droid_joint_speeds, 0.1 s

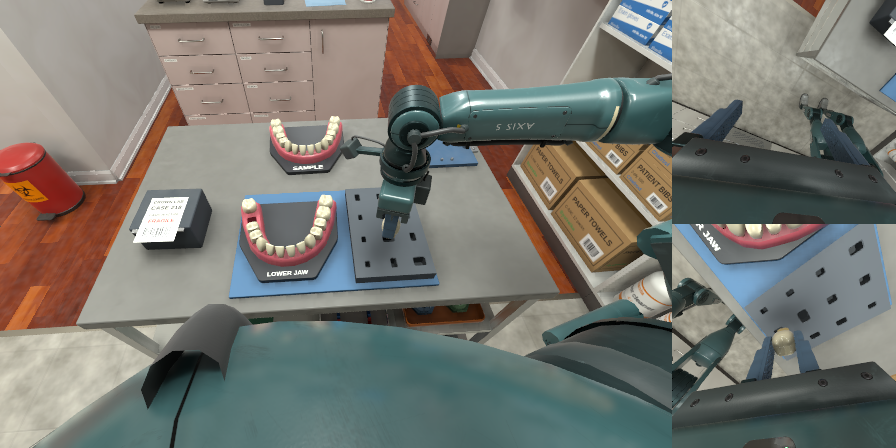R joints 83 58 -95 120 -99 83 8, 381 -229 986, -1 0 -100, 81 -58 0, 28. L joints -3 110 7 107 110 -88 19, 366 443 1153, 0 0 -100, 0 -100 0, 110. Torso joints 486. Base. Head -20 52. Camera 100 -25 1407, 58 -21 -79, -34 -94 0

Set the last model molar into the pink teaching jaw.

[-0.04, -0.68, 0.10, -0.53, 0.06, 0.08, 0.81, 1.00, 0.00, 0.00, 0.00, 0.00, 0.00, 0.00, 0.00, 0.00, 0.000, 0.000, 0.000, 0.00, 0.00, 0.00]
